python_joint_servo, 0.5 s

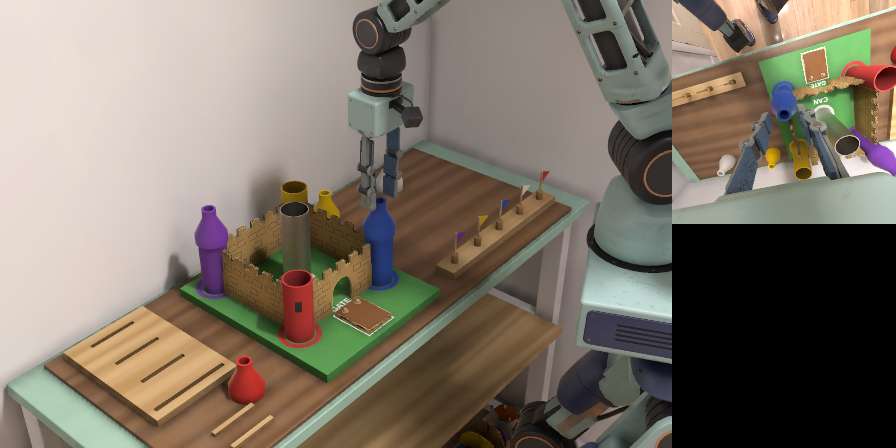R joints -21 22 -38 116 18 47 -3, 443 -81 206, 1 0 -100, 41 91 0, 44. Torso joints 359. Base. Camera 96 1203 986, 26 -80 -54, -95 -30 -2
arm.servo_j([-0.373, 0.382, -0.665, 2.028, 0.317, 0.824, -0.053])
arm.gripper.move(0.044)
torso.move(0.359)
base.move(0.000, 0.000, 0.000)

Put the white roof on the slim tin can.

arm.servo_j([-0.147, 0.466, -0.658, 1.858, 0.350, 0.928, -0.253])
